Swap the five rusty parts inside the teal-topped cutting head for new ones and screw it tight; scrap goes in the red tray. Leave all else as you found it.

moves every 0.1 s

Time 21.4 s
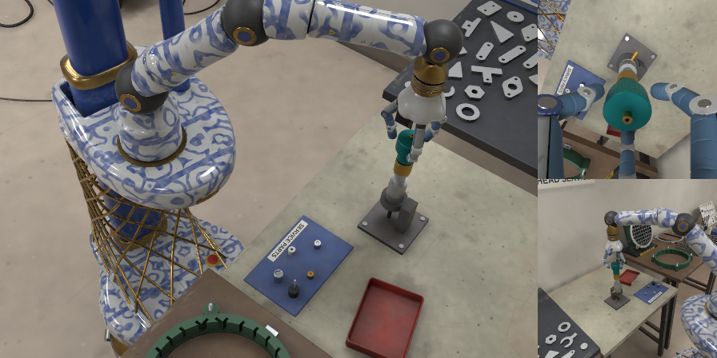C551 R574732463500600500575500434059t500462647i533519646m468519646e494673479

R500500500500555501500
R500500500500554500500
R499499499500554500500
R499499499500554501500
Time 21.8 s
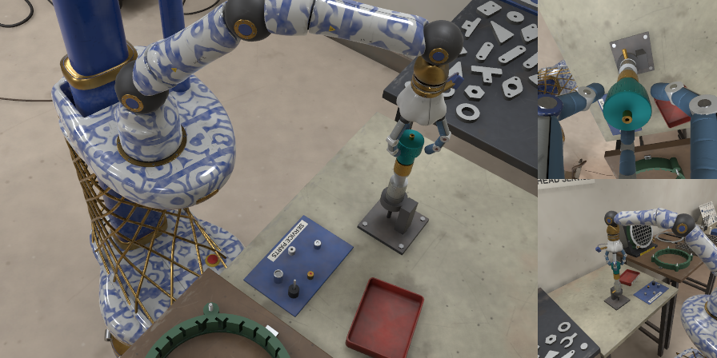C551 R574732463500600500502500400059t500462647i533519646m468519646e495673482

R500500500499555501500
R500500500499555501500
R500500500500554500500
R500500499500554500500
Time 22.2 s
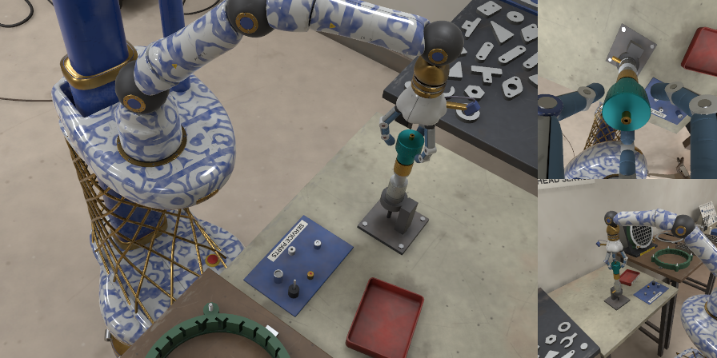C551 R574732463500600500428500431059t500462647i533519646m468519646e496673485

R500500500499551501500
R500500500499532501500
R500500500500511500500
R499499500
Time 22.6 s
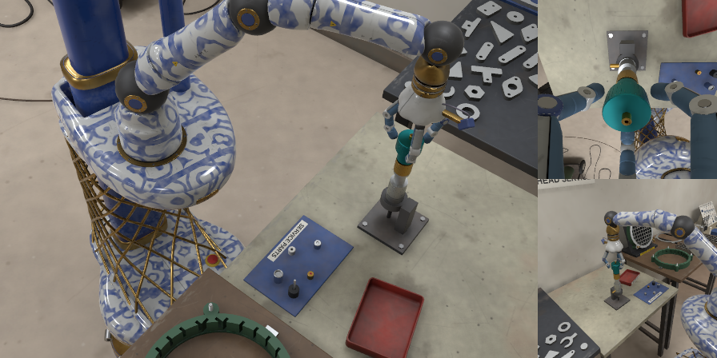C551 R574732463500600500407500464059t500462647i533519646m468519646e497673487

hold
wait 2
R500500500t500505500i496498500m503498500
hold
Rt500505500i496498500
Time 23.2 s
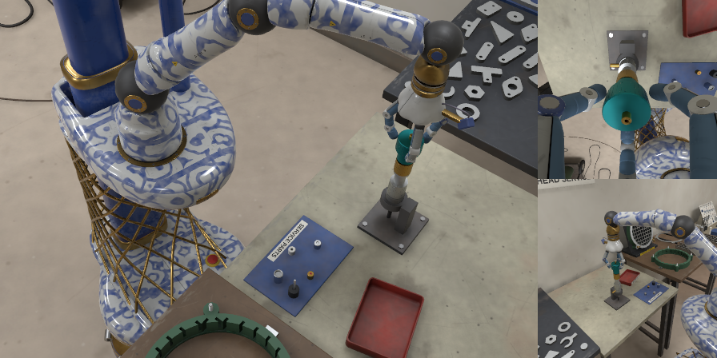C551 R574732463500600500407500463056t500465647i531518646m469518646e497673487

Rt500505500i496498500m503498500
Rt500500499i496497500m503498501
Rt500499500
Rt500502500i499499500m500499500
Rt500511498i491495497m509495497
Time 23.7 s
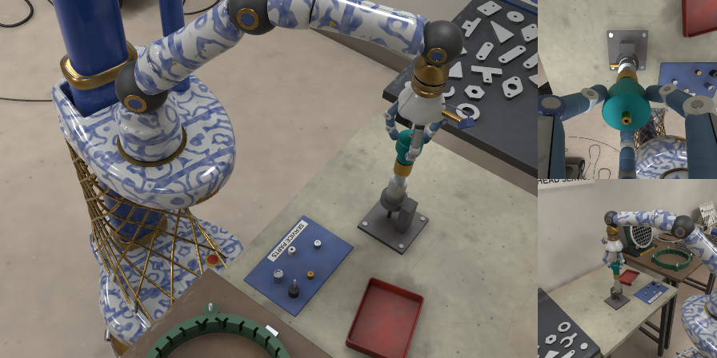C551 R574732463500600500407500463049t500467647i527516647m471516647e497673487

Rt500518494i482490492m519490492
Rt500522491i476486488m525486488
R499499500500488500500
R499499500500465499500t500520492m523486489
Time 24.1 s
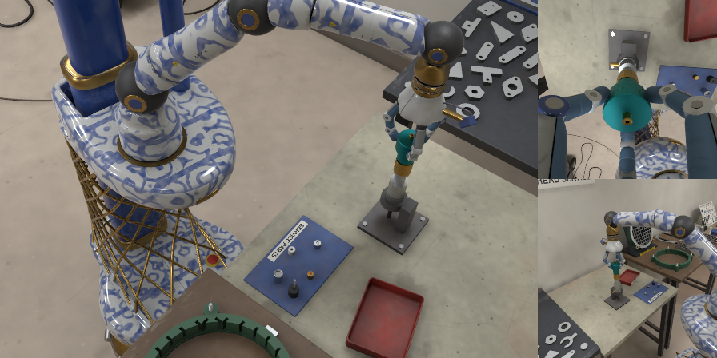C551 R574733463500600500413500450045t500470646i526515646m473516646e497673486

R499498500500450499500
R500498500500446499500
R500498500501445499500
R499498500501445499500
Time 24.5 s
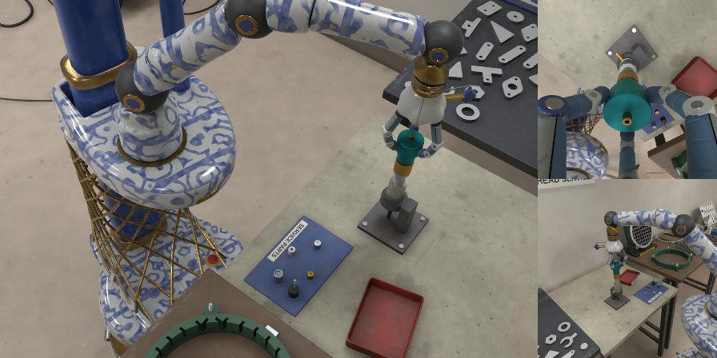C551 R574733463500600500467500405045t500470646i526516646m473515646e496673484

R499498499500445499500
R499498500500445499500
R500498500501444500500
R500498500501444500500
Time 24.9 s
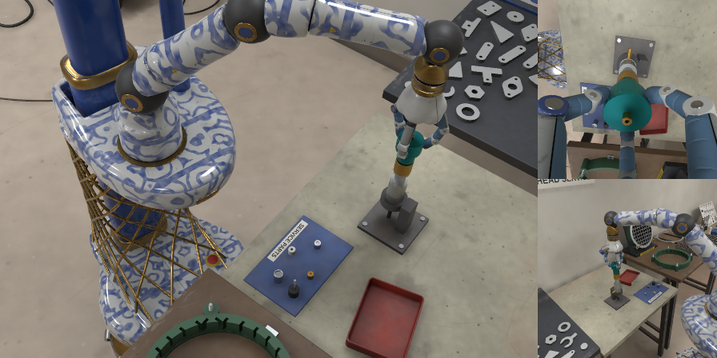C551 R574733463500600500558500418045t500469646i526515646m473515646e495673480

R500498500501445499500
R499498500501445499500
R499498500501445499500
R500498500501445500500
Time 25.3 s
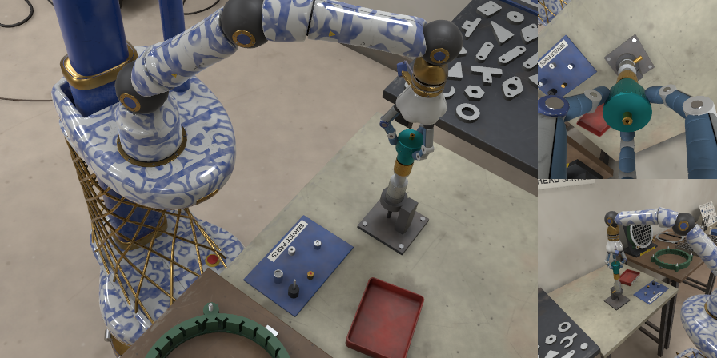C551 R574733463500600500599500488045t500470646i526516646m473515646e494673477

R500498500500445500500
R500498500500445499500
R500497500501445499500
R500497500501445500500
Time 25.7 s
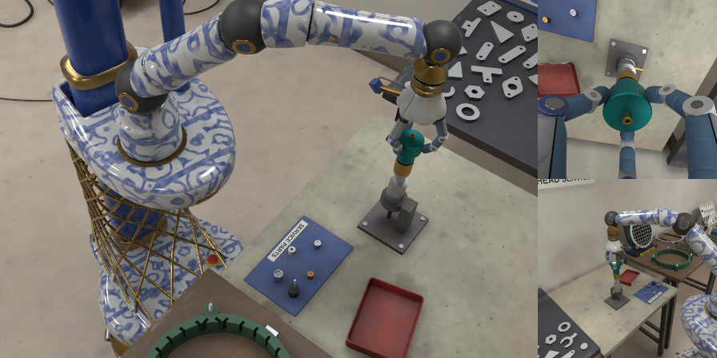C551 R574733463500600500575500566045t500469646i526515646m474515646e493673474

R500497500500445500500e500504489
R500497500500445500500
R500497500500445500500
R500497501500445499500
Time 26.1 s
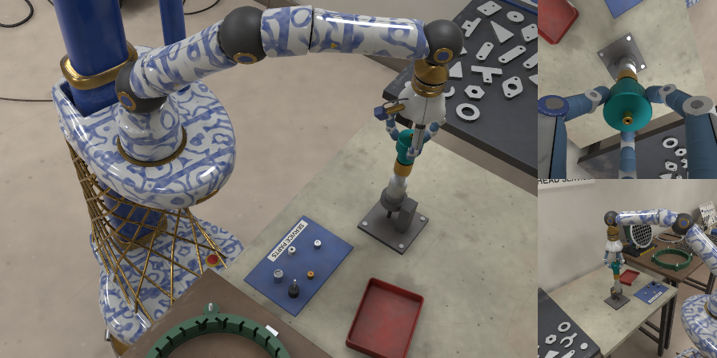C551 R574733463500600500512500599045t500470646i526515646m474516646e493675470

R500497501501445499500
R500497500501444500500
R500497500500457500500
R499497501500480499500
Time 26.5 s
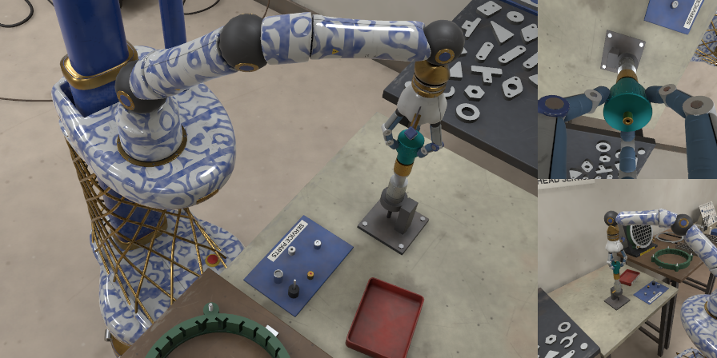C551 R574733463499600500440499580045t500470646i526516646m474516646e493677467

R499497501500495499500
hold
hold
Rt500510497i488492496m512493496
Rt500501500i499500500m500500501
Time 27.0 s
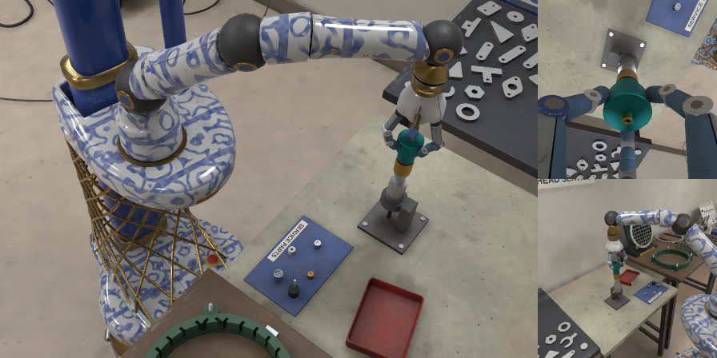C551 R574733463500600500436500577046t500469647i527515646m473516646e493676466

R500497501500501500500t500499500i501500500m499500500
Rt500499500i501501500m499501500
R500499500500502500500t500499499i501501499m498501499
R500500500500507500500t500498499i501501499
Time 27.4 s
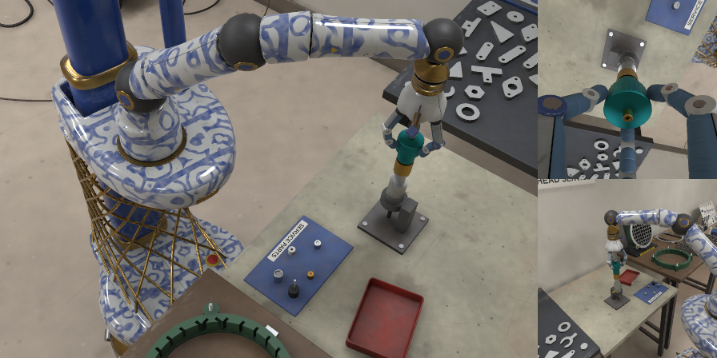C551 R574732463500600500439500579051t500466647i529517647m472517646e493676467

R499500500500526501500t500496500i503502500m496502500
R499500500500545501500t500496500i503502500
R500500500499553501500
R500500500499554501500t500499500
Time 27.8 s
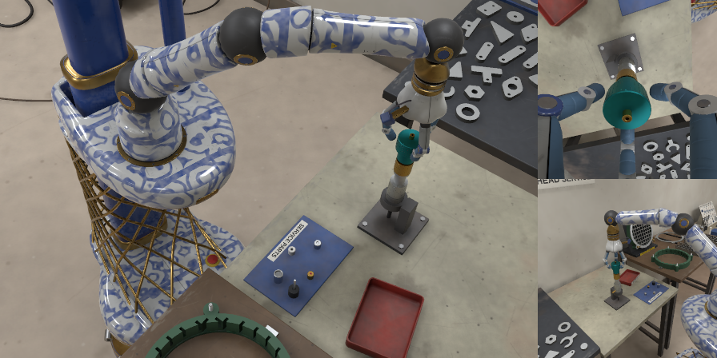C551 R574732463500600500490500600058t500463646i532519646m469518646e493675469

R500500500500554500500
R499500499500555500500
R499500500500555501500
R500500500500554501500
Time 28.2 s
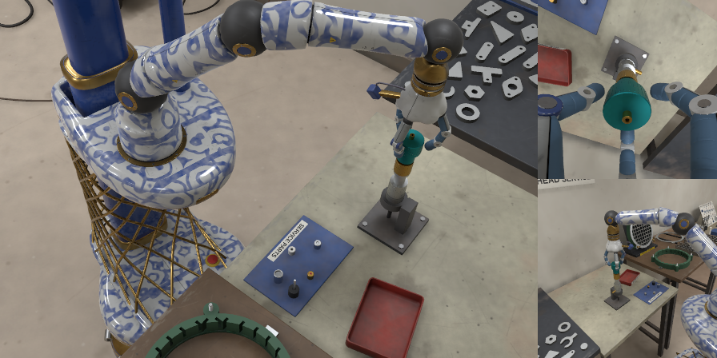C551 R574732463500600500574500567059t500462646i532519646m468518646e493674473

R500500500500554501500
R500500499500555500500
R500500500500555500500
R500499500500554501500
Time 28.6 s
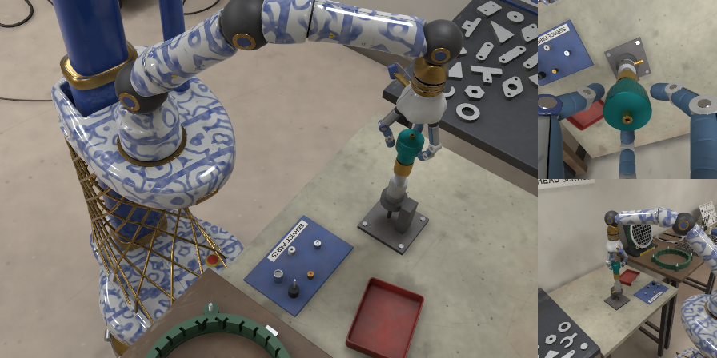C551 R574732463500600500600500490059t500462646i532519646m468518646e494673476

R500499500500554501500
R500500500500555501500
R499500499499555501500
R500500500499554501500
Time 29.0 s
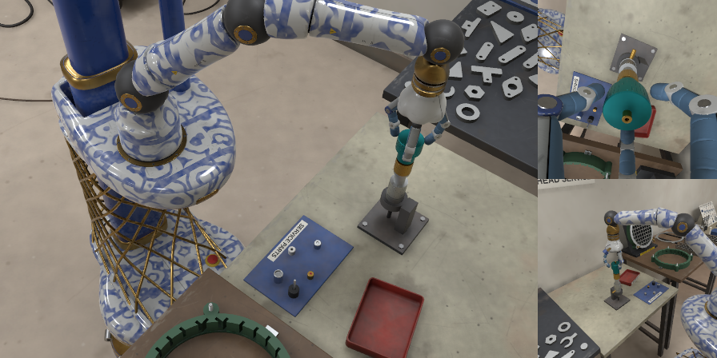C551 R574732463500600500560500420059t500462646i532519646m468518646e495673479

R500500500500554500500
R500500500500555500500
R499499500499555500500
R500500500499554501500
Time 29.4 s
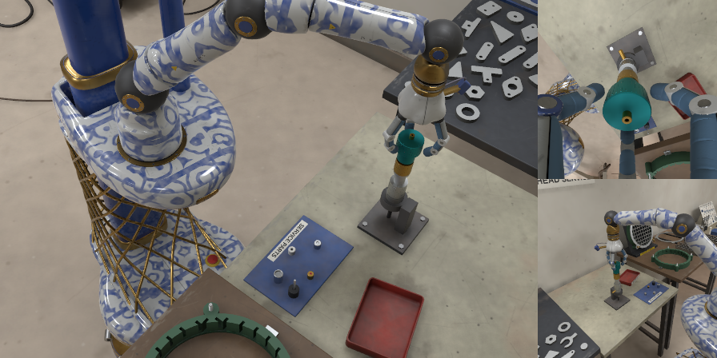C551 R574732463500600500482500402059t500462646i532519646m468518646e495672483

R500500500500554501500
R500500500500551500500
R499499500500532500500
hold
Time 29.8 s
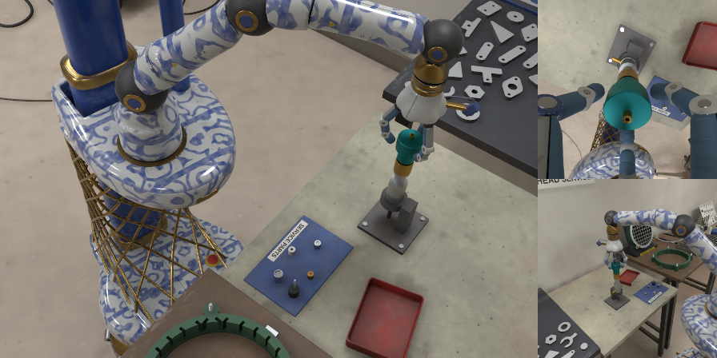C551 R574732463500600500430500429059t500462646i532519646m468518646e496672485

hold
hold
R500500500t500502500i498499500m502499500
Rt500505500i496498500m504498500
hold
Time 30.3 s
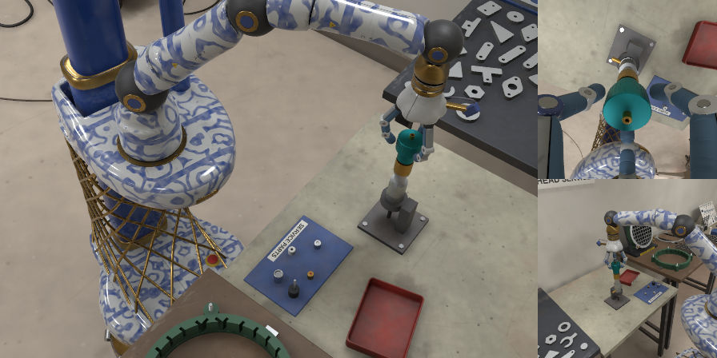C551 R574732463500600500430500428055t500464646i531518646m470518646e496672485

Rt500505500i496498500m504498500
Rt500505500i496498500m504498500
Rt500499500i496497500m499500500
Rt500504499i495497499m505497499
Rt500512496i486492495m514491495
Rt500520493i478487490m524486490
Rt500520492i477486488m525486488
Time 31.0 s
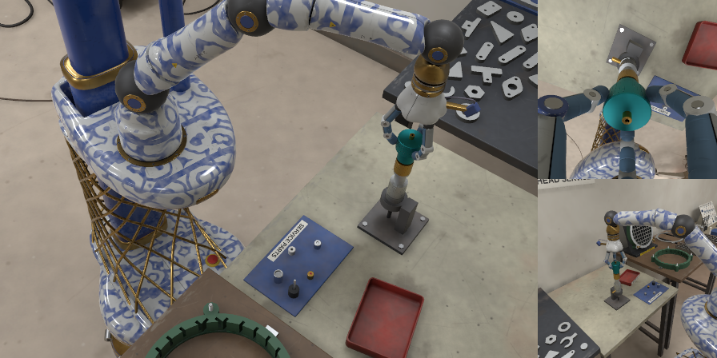C551 R574732463500600500430500428047t500469646i527516646m473516646e496672485

R500500500500497500500m524486488
R500499500500477500500
R500499500500456499500
R500499500500447499500
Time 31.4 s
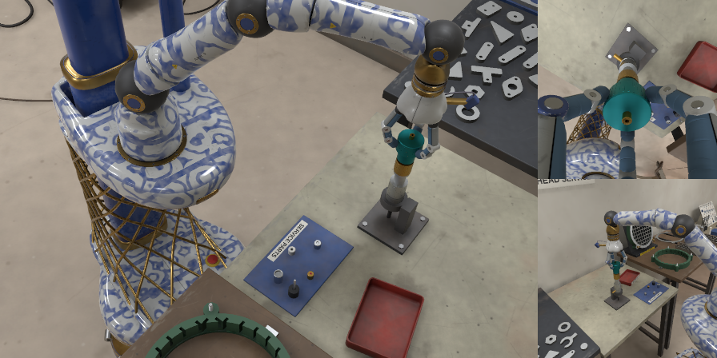C551 R574732463500600500458500409046t500469646i526516646m473516646e496672484

R500499500500445499500
R500499500500444499500
R500499500500444499500
R500499500501445500500
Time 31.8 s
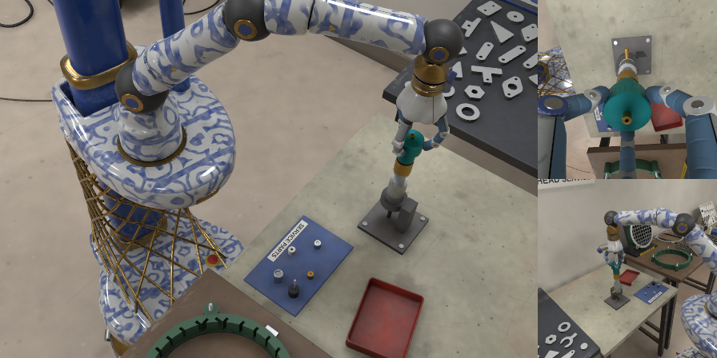C551 R574732463500600500540500408046t500469646i526516646m473516646e495672481

R500499500501445500500
R500499500500445499500
R499499500500445499500
R500499500501445499500
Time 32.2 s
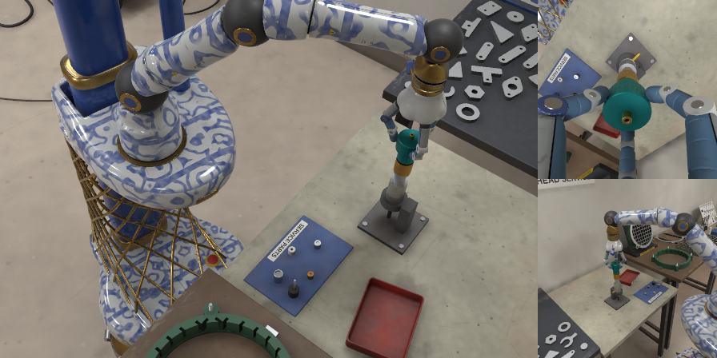C551 R574732463500600499595500468046t500469646i527516646m474516646e494673478

R500498500501445499500e498503488
R500498500501445499500
R500499500500445500500
R500498500500445500500
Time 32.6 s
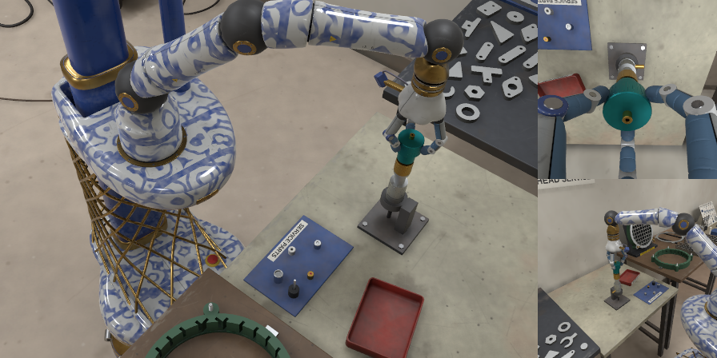C551 R574732463500600500587500549046t500469646i527515646m474516646e494674474

R500498500501445499500i477487489m522485489
R499498500501445499500
R499498500500445499500
R500498501500445500500
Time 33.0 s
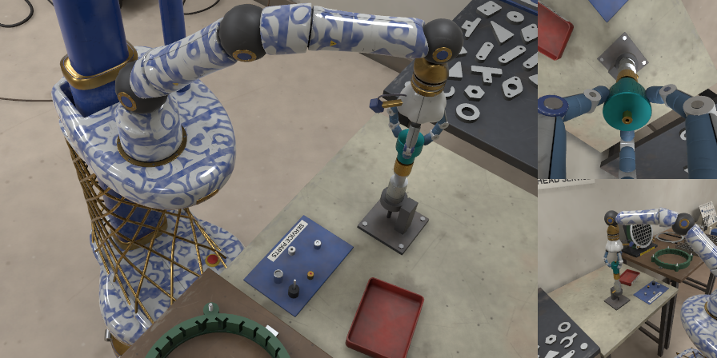C551 R574732463500600500522500597046t500469646i526516646m473515646e493675470

R500498500501445500500
R500499500501445500500
R500499500500448499500
R499495501500468499500
